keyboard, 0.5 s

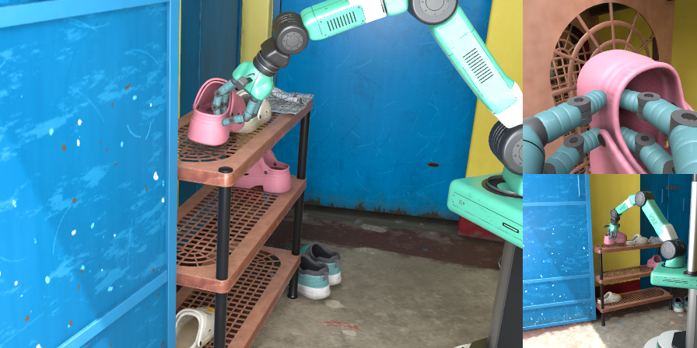R -58 453 1646, -53 82 21, -76 -57 31, 5, tips 19 -9 146, 18 12 147, -18 11 146, -18 -12 146. Camera 1231, 2 34 94, 100 -5 0

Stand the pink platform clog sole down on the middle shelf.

> d130 f1 s16 k1 q6 x5
